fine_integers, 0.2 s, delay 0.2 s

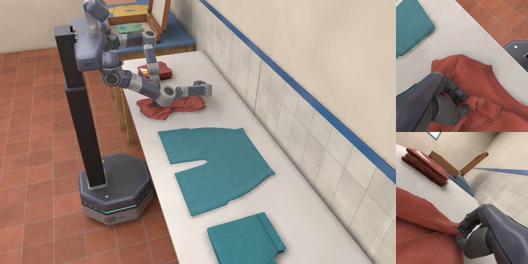R 619 12 25, 4 46 -89, 7 89 46, 0, tips 16 42 122, 21 58 125, 4 57 125, -13 53 122, -28 55 109. L 318 -41 34, 0 45 -89, 1 89 45, 0, tips 16 -41 123, 22 -56 125, 5 -55 125, -13 -50 121, -28 -52 109. Base. Camera -24 -1840 1226, 26 74 -62, 95 -33 1
61851,1217,2529,1164,30279,7330,40,1611,4231,12188,2110,5801,12501,449,5742,12475,-1281,5287,12177,-2782,5540,10943,31824,-4124,3367,147,30564,7262,18,1586,-4060,12333,2159,-5630,12548,451,-5525,12485,-1253,-5024,12150,-2785,-5243,10912,0,0,0

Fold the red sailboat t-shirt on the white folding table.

61799,1144,2299,1184,30257,7598,0,1660,5134,11844,2055,4965,12201,457,5438,12345,-1281,5276,12176,-2768,5612,10943,31857,-4293,2716,148,30494,7593,0,1586,-4058,12234,2059,-5527,12447,451,-5724,12485,-1253,-5724,12150,-2885,-5843,10912,15,-19,-1
